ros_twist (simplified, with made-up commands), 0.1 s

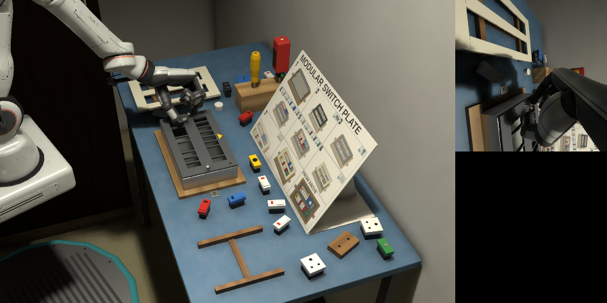R 569 -96 68, 13 -59 -80, 97 26 -3, 10, tips 25 44 154, 25 89 157, 9 62 105, -14 57 94, -30 55 85. Base. Camera -160 -1231 1155, 45 59 -67, 79 -61 -1

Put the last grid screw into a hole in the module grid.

twist: {linear: {x: -0.010, y: 0.010, z: 0.000}, angular: {x: 0.00, y: 0.00, z: 0.00}}
gripper: {position: 0.003}
thumb: {thumb_x: 0.000, thumb_y: 0.000, thumb_z: 0.000}
index: {index_x: 0.000, index_y: 0.000, index_z: 0.000}
middle: {middle_x: 0.000, middle_y: 0.000, middle_z: 0.000}
ring: {ring_x: 0.000, ring_y: 0.000, ring_z: 0.000}
little: {little_x: 0.000, little_y: 0.000, little_z: 0.000}
cmd_vel: {linear: {x: 0.000, y: 0.000}, angular: {z: 0.00}}
